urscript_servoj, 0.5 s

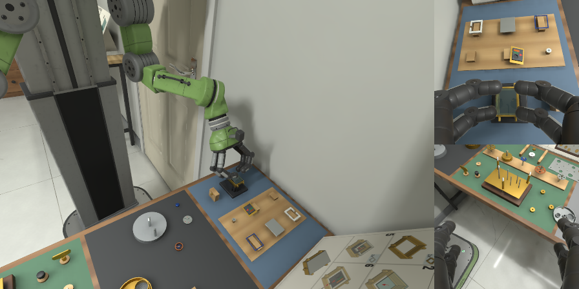R joints 86 -31 55 81 108 -153 55, 255 -445 139, 61 28 -74, 46 -89 5, 126, tips 18 -74 147, 18 74 147, -18 74 147, -18 -74 147. L joints 9 -21 18 104 25 -73 92, 503 242 59, 62 2 -79, -12 -99 -12, 13, tips 18 16 129, 18 -13 128, -18 -19 130, -18 19 130. Torso joints 830. Base. Camera 769 -153 527, -54 58 -61, 66 74 12
servoj([1.5082, -0.5467, 0.9617, 1.4087, 1.8907, -2.6692, 0.9542]) # right
rq_move(0) # right
set_thumb([0.018, -0.074, 0.147]) # right
set_index([0.018, 0.074, 0.147]) # right
set_middle([-0.018, 0.074, 0.147]) # right
set_ring([-0.018, -0.074, 0.147]) # right
servoj([0.1499, -0.3728, 0.3092, 1.8103, 0.4412, -1.2815, 1.6012]) # left
rq_move(230) # left
set_thumb([0.018, 0.016, 0.129]) # left
set_index([0.018, -0.013, 0.128]) # left
set_middle([-0.018, -0.019, 0.130]) # left
set_ring([-0.018, 0.019, 0.130]) # left
set_torso([0.830])
set_base([0.000, 0.000, 0.0000])

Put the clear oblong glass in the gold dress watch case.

servoj([0.1820, -0.3573, 0.3176, 1.7845, 0.5196, -1.3191, 1.6194]) # left
rq_move(229) # left
set_middle([-0.018, -0.014, 0.128]) # left
set_ring([-0.018, 0.014, 0.128]) # left
set_base([0.000, 0.000, -0.0002])
